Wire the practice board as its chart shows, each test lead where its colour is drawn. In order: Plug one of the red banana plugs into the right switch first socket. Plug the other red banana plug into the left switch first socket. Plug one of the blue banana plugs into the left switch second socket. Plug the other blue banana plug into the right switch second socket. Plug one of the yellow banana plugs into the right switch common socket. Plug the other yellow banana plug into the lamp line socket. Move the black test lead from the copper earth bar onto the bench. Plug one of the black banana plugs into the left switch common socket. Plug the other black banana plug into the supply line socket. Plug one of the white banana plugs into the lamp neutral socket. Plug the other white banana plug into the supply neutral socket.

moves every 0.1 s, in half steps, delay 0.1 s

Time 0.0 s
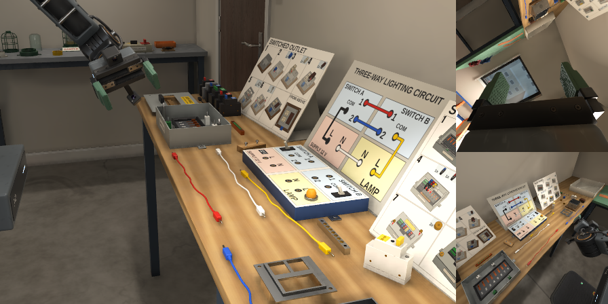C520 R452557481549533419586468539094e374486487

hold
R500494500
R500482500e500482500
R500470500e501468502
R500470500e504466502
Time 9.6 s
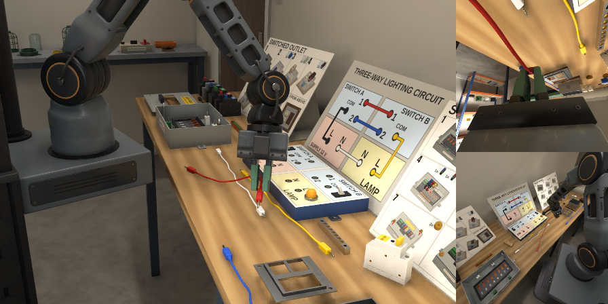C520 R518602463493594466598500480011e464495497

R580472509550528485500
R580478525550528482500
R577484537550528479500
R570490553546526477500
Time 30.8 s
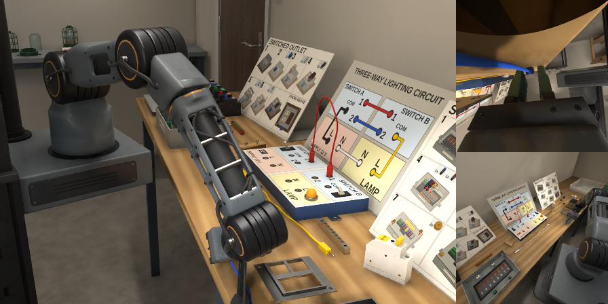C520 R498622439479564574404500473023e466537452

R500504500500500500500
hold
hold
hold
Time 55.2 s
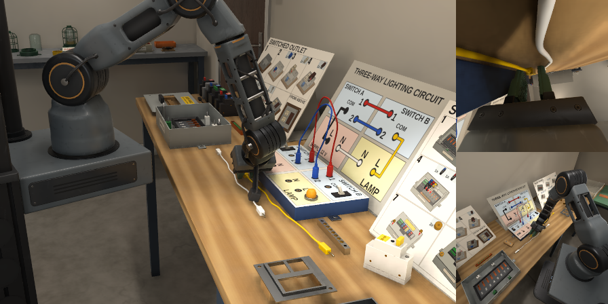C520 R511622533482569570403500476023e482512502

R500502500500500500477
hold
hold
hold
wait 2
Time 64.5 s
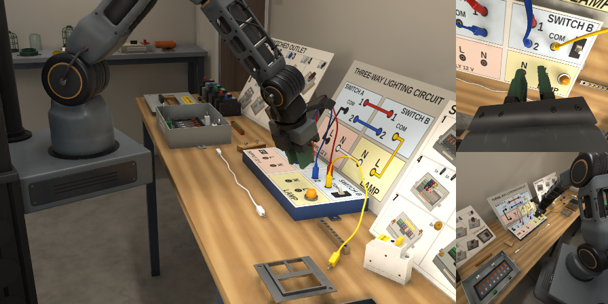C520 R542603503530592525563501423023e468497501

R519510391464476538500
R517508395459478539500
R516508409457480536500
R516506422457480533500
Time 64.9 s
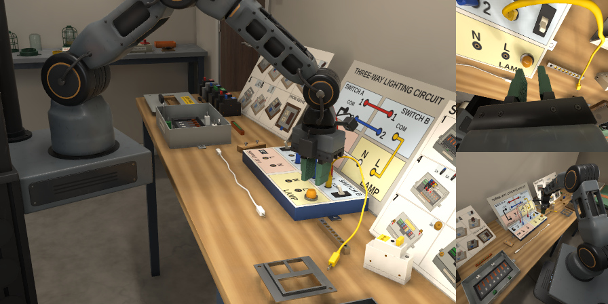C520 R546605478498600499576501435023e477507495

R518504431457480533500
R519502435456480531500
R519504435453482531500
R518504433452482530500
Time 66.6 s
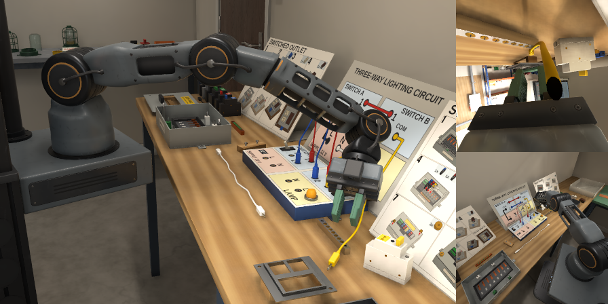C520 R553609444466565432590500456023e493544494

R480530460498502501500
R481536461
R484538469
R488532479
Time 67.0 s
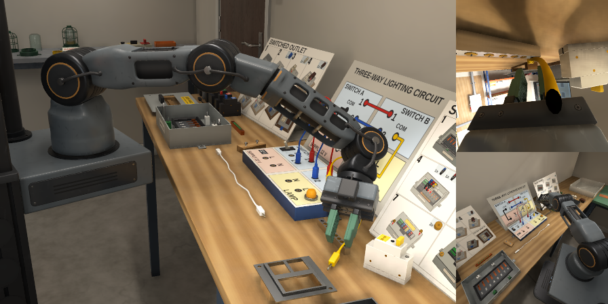C520 R549616436465564432589500455023e492547490

R494526489
R499518496
R499512498500502500500
hold
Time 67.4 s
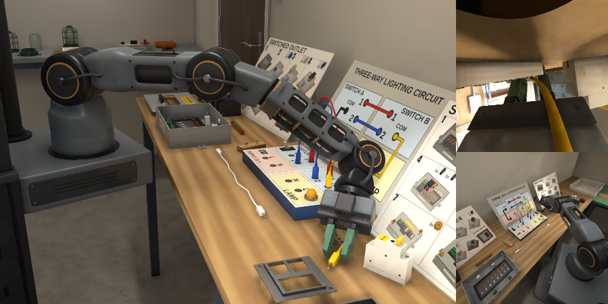C520 R548621434465564432589500455022e492550489

R499504498500500500477
hold
hold
hold
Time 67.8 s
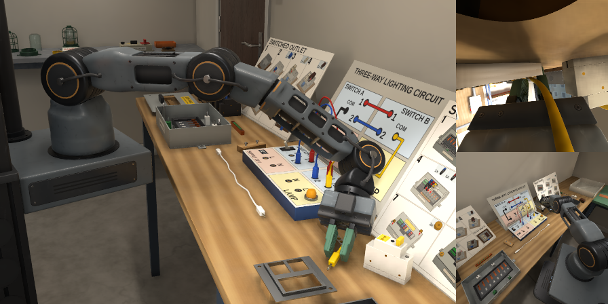C520 R548621434466564432589499455018e492551489

hold
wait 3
R495492507503504500500
R492480515506510498500
R489470530514518491500
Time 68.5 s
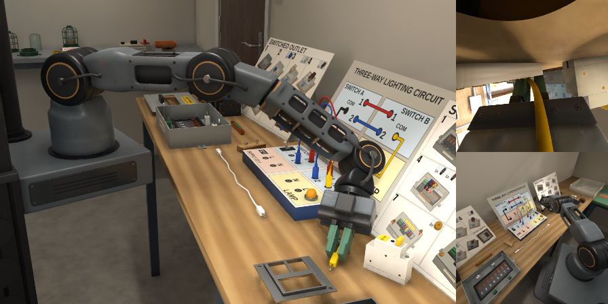C520 R548621434465564432589500454011e492550488

R483476545520528486500
R479480556526538481500
R479486562529544479500
R480486561528546474500
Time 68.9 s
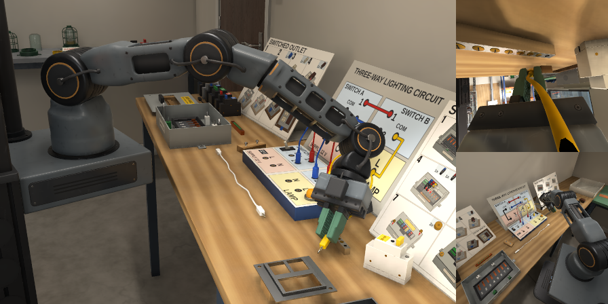C520 R544616443460576449578499438011e491540489

R483486558525546471500
R489484553523546471500
R494484549520548471500
R497482547516550469500
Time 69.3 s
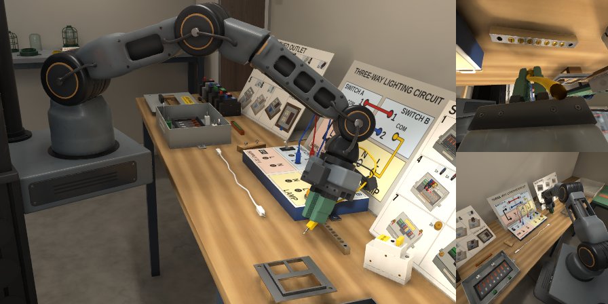C520 R541613454464589474558499418011e487527488

R497480544513550469500
R496480542510548468500
R498482541506550469500
R497482544501550470500
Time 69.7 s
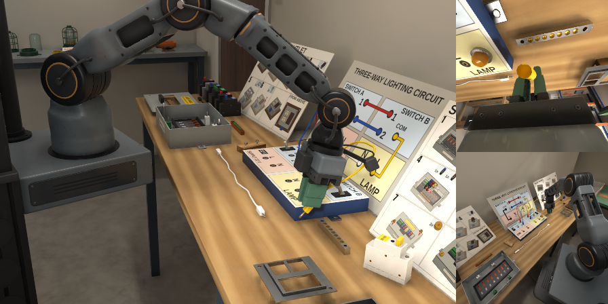C520 R540609464483598496521500402011e480515489

R497482544500550472500
R496482545498552473500
R496484545495552473500
R494486549490550472500
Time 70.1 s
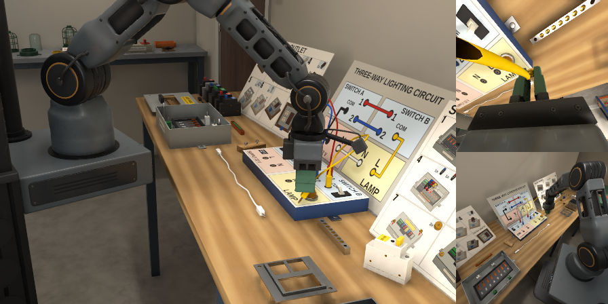C520 R539605474504600499483500402011e473504493

R492486550487546472500
R493488548486538470500
R493492542484532472500
R494494536485524476500
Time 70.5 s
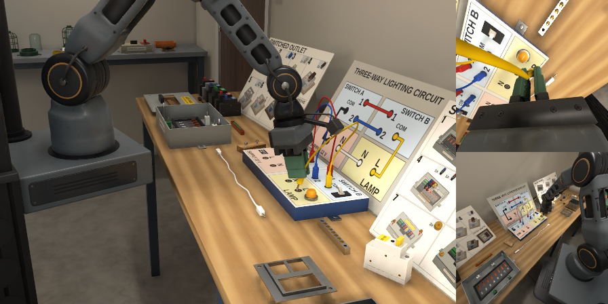C520 R538603484523596486452499412011e466496501

R496496532485516479500
R496500527485510479500
R498502523485508479500
R499502521485506479500
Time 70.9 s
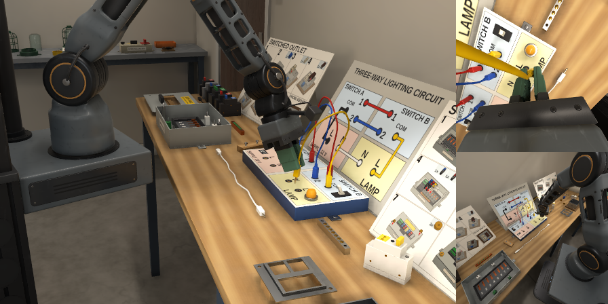C520 R536602491537589473441499419011e464493507

R502504519483506480500
R506510511486504483500
R511514504490502485500
R508514501
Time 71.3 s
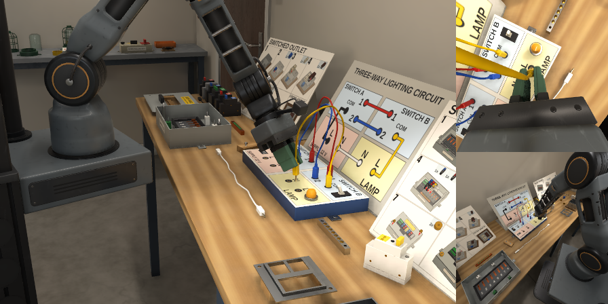C520 R537603495547579462438499422011e465494512

R506512501497500497500
hold
R502504499
hold
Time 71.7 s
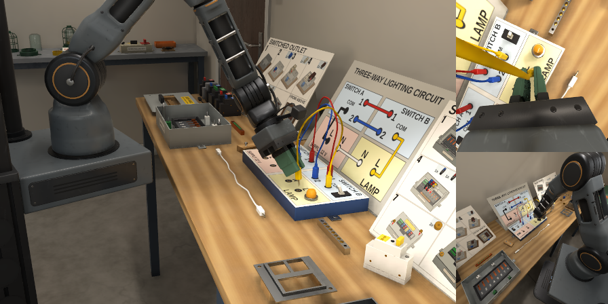C520 R538606496550577460438500422011e468497513

hold
hold
R500500500503500503500
R500502500508500509500
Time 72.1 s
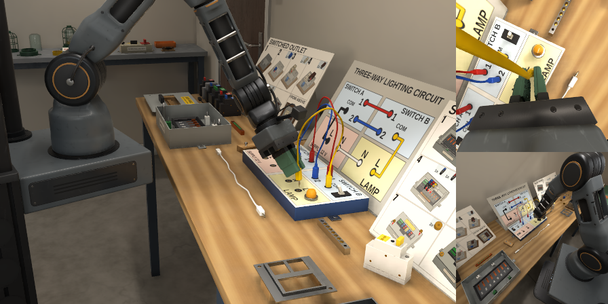C520 R538606495550577460438500422011e468497513

R503504500513500515500
R503504500514500517500
R503504500511500514500
R501506502506500508500
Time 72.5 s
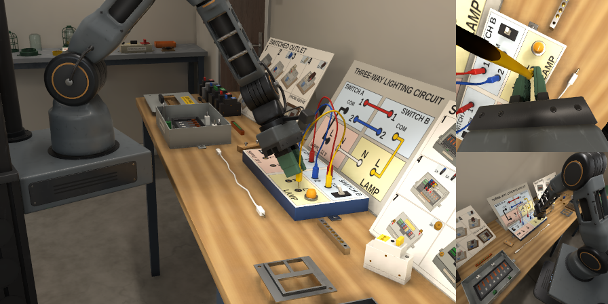C520 R539607495542585467438500422011e468497511

R501510502
R500512500
R499512498
R500512500
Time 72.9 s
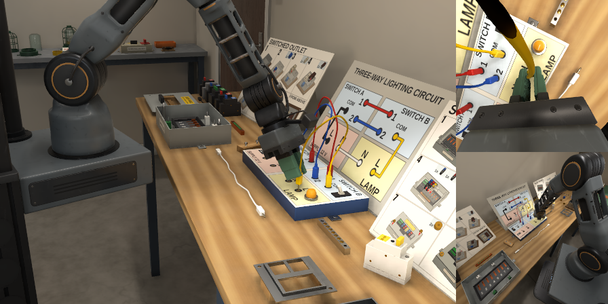C520 R539608495540586468438500422011e469498510

R500512500
R500512500
R500516500
R500516500
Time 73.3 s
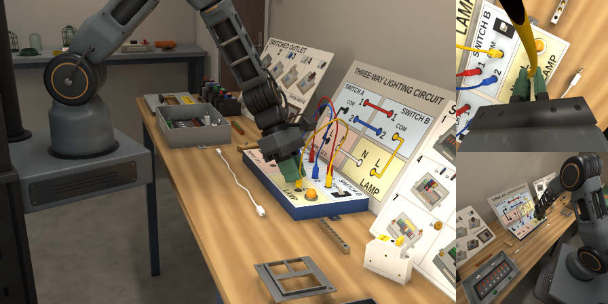C520 R539610495540586468438500422011e470499510

R500516500
R500520500
R500522500
R500526500
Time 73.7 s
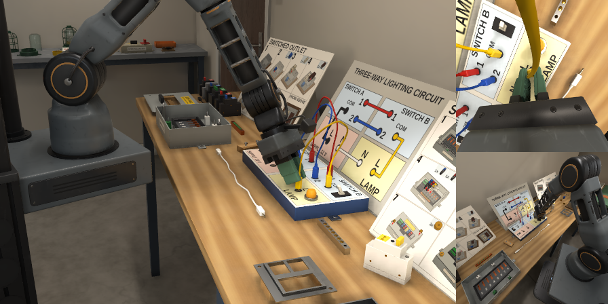C520 R539611495541585468438500422011e471499511

R500528500
hold
R500502500501500502500
hold
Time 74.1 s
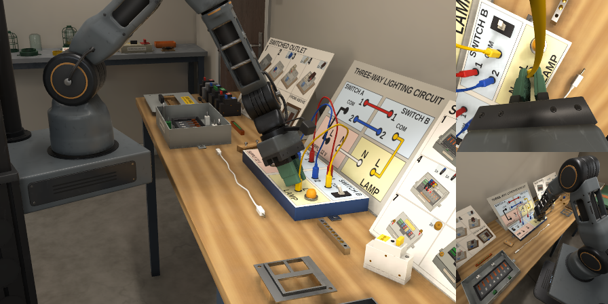C520 R539612495541585468437500422011e472500511

hold
hold
hold
hold
R498502501501500502500
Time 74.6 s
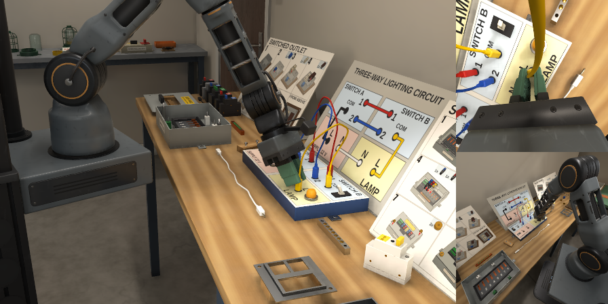C520 R539612495540586468437500422011e471500511

R498502501501500502510
hold
hold
hold
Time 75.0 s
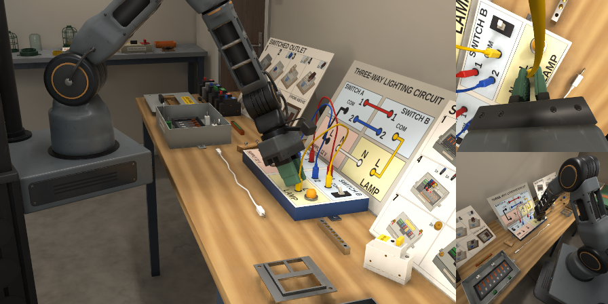C520 R539612495540586468437500422012e471500511

R498498501
R486488511
R472480526
R461474548500502503500
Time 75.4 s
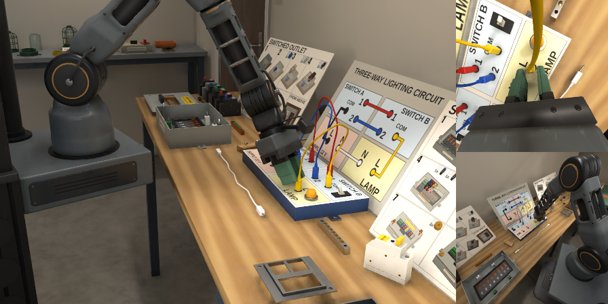C520 R537611497540586468438500422021e470499511

R458472566502506506500
R459478586506510508500
R464486600508514509500
R468492609509516511500
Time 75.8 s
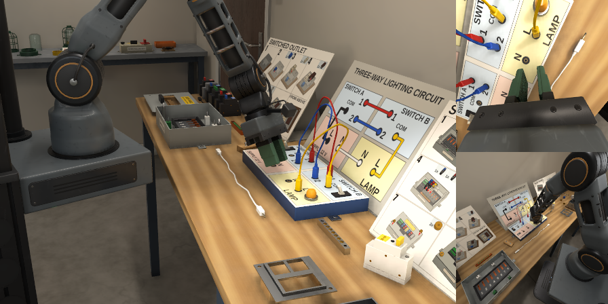C520 R528606512535588469434500425021e463493517

R471496612510516512500
R472498614513516513500
R472500614513516513500
R473498615514516514500
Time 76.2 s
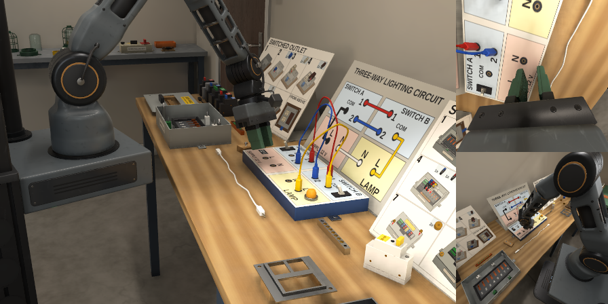C520 R522605536524593472425500434021e461493527

R474496613513518515500
R472496614514518520500
R472494614515516521500
R475494614515516521500
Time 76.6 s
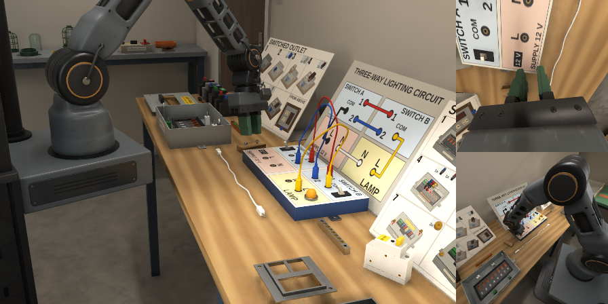C520 R516604560509597479418496443021e460496536

R475494614515516521500
R475496614515518521500
R475494614515518521500
R477496613517518520500
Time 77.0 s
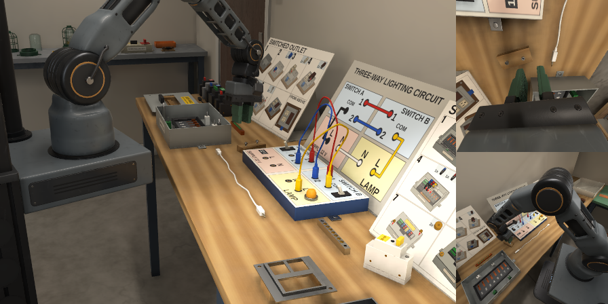C520 R510603581494599488413489451021e461502545

R477496613517518520500
R477496613517520517500
R478494612517520514500
R478496614519518513500
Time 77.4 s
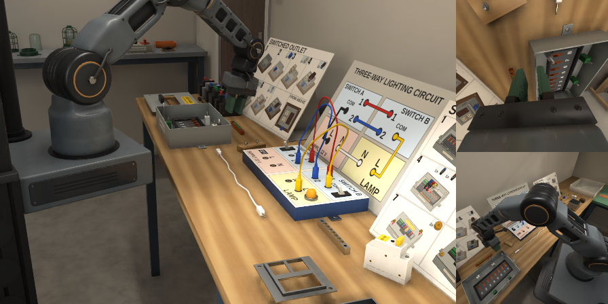C520 R504601607479598502409481463021e463510554

R478498612519518510500
R481506599516516507500
R482512582512514505500
R489520559507508502500
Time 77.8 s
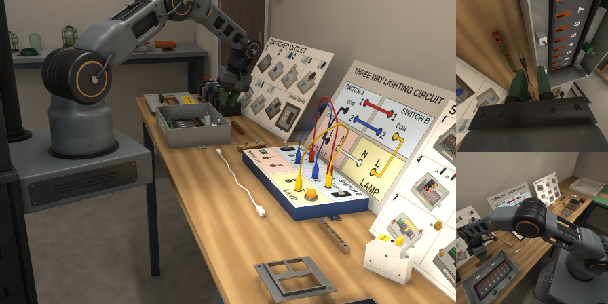C520 R500601629473595516407478471021e463519562

R494520536506504501500
R497514518
hold
R501502502
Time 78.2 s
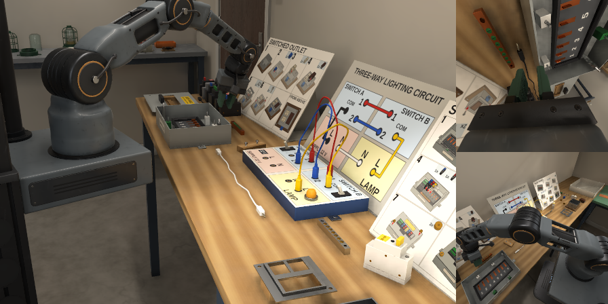C520 R498605636472594520406478473021e462526566

hold
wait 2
R503504513499500498500
R505510525497502497500
R503522526
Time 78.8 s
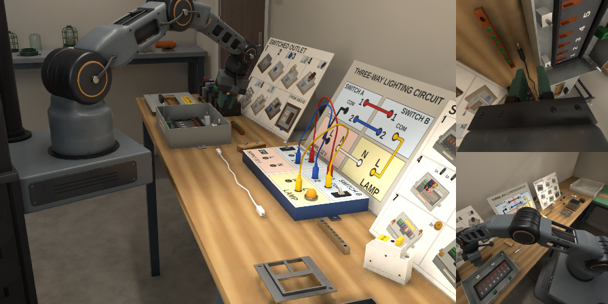C520 R498605636473594520406478473021e463527566

R501534517
R501546507
R500550503
R500546500
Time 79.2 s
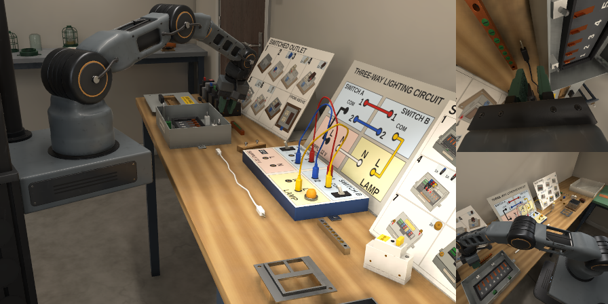C520 R499612641474595519406479474021e463535569

R500540500
R502530499
R500520500
R500512500
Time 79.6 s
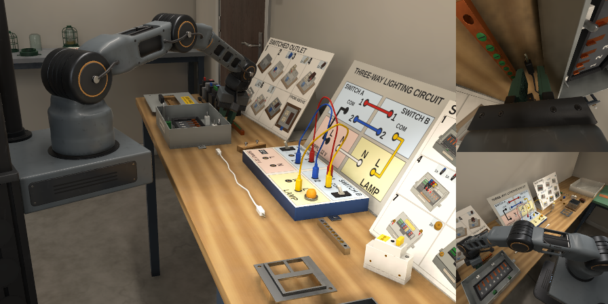C520 R499620641474595519406479474021e464540570

R500508500
hold
hold
R500500500500500500479
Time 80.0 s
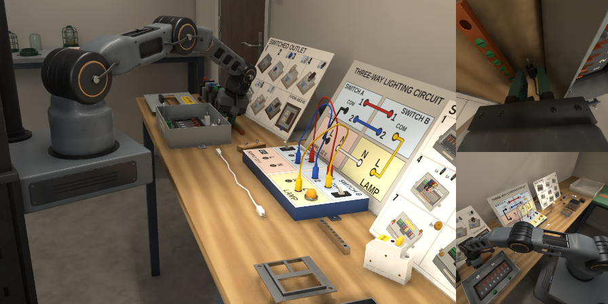C520 R499622641474595519406479474021e464542570

hold
hold
hold
hold
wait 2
